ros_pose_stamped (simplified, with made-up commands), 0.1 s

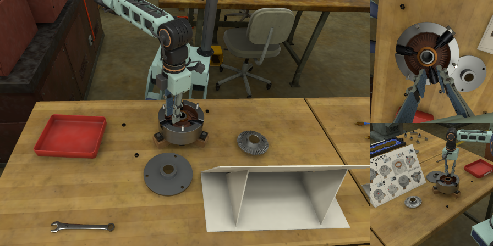R 496 73 999, 0 0 -100, 72 69 0, 28. Base. Camera 1079 175 1583, -68 -7 -73, -16 99 6
pose: {position: {x: 0.4956, y: 0.0726, z: 0.9987}, orientation: {x: 0.391, y: 0.920, z: 0.000, w: 0.001}}
gripper: {position: 0.0281}
base: {forward: 0.0000, left: 0.0000, turn_left: 0.000}

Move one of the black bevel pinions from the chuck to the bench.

pose: {position: {x: 0.4955, y: 0.0727, z: 0.9953}, orientation: {x: 0.392, y: 0.920, z: 0.000, w: 0.001}}
